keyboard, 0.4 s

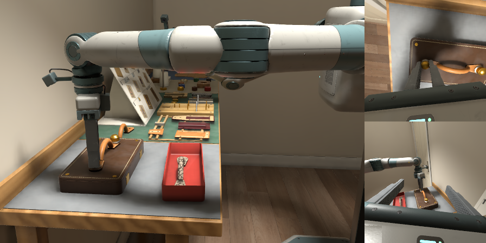R -122 115 1198, -35 7 -93, -90 26 36, 128. L -209 334 790, 0 100 0, -17 0 99, 24. Base. Camera 398, 0 29 96, 100 0 0

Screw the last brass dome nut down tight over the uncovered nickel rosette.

L> z15
